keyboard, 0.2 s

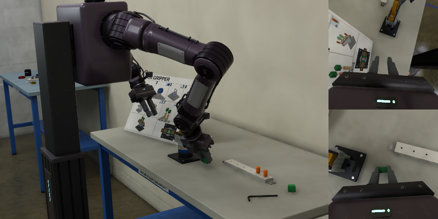R 127 588 1744, 35 84 41, 76 0 -65, 22. L -77 476 2051, 39 82 -42, -73 -1 -68, 24. Base. Camera 621, -1 22 98, 100 5 0

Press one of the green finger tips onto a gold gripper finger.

R> a6 r30 w10 q9 x21
